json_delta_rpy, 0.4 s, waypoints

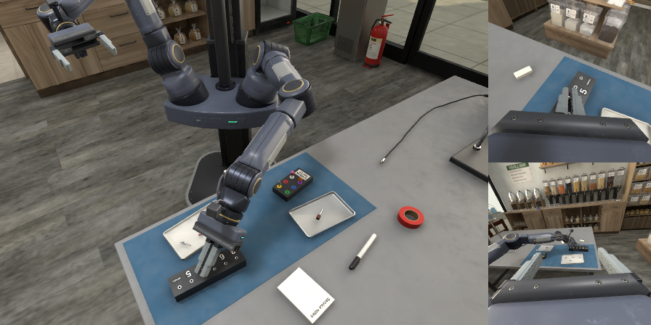R 443 -245 378, 64 74 -22, 75 -66 -3, 110. L 827 93 51, 70 -35 -62, -45 -89 0, 5. Camera 1159 259 701, -73 -12 -68, -12 99 -4

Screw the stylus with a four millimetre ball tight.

{"right": {"position": {"x": -0.1, "y": 0.0, "z": 0.0}, "rotation": {"roll": 0.0, "pitch": -0.1, "yaw": 0.0}}, "left": {"position": {"x": 0.7, "y": 1.4, "z": 0.0}, "rotation": {"roll": -0.1, "pitch": -0.1, "yaw": -18.8}, "grip": 0.14}}
